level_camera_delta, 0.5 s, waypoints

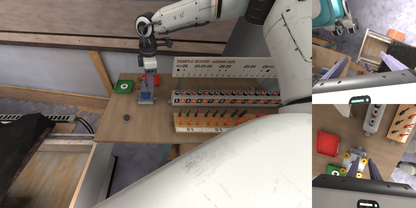R -29 354 415, 0 100 0, 15 0 -99, 34. L -384 145 9, 0 100 0, -89 0 -45, 128. Base. Head -26 50. Camera 489, 0 77 64, 100 0 0

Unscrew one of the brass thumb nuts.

R500500500500500500466 L500499499 B500500500
